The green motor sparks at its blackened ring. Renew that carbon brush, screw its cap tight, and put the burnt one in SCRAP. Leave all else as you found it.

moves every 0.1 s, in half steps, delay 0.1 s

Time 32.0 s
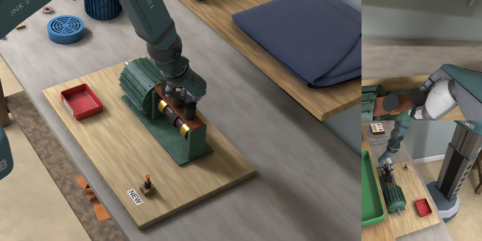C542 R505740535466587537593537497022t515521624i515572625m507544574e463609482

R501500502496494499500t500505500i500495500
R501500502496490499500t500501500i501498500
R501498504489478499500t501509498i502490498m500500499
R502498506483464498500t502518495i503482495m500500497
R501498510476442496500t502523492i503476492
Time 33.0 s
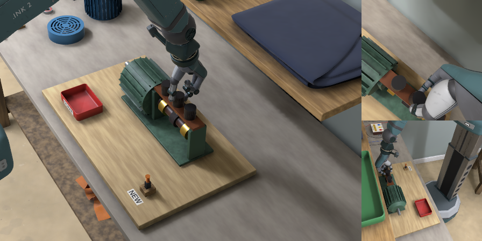C542 R506740536470593478571537561014t515526624i515567625m507544568e462615485

R489500507485414481500m500500497
R489500505489416480500
R490500503491432482500m500500497
R492500500494452485500
R494500500498474492500
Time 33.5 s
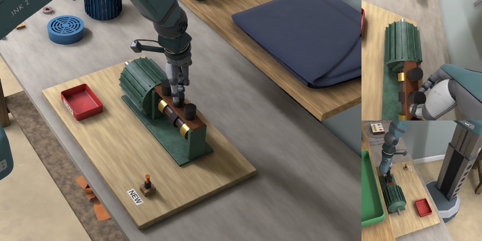C542 R505740536510591461521537591014t515526624i515567625m507544564e459613487

Ri504478493m500501499
hold
R500500500498500501500
hold
hold
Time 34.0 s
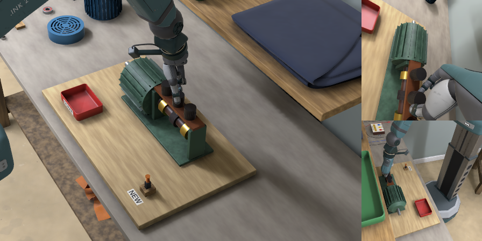C542 R505740537516591461514537592015t515525624i515567625m507545563e459613487

R498500499501504502500t501518495i502484495
R500500500499510504500t501506499i501494499
R502500499500524508500t500499500i500501500
R504500499504540514500t501497500i501503500
R507498496506562517500t501497500i500504500
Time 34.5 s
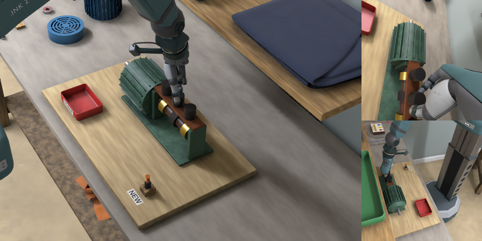C542 R505740537507591460524537590018t514523625i515568625m507545563e459614487

R511498495509580520500
R511500493513588519500t500498500m500500502
R509500494515588517500t500499500i500501500m500499506
R506500490519588516500i500501500
R505500488522588513500m499500506
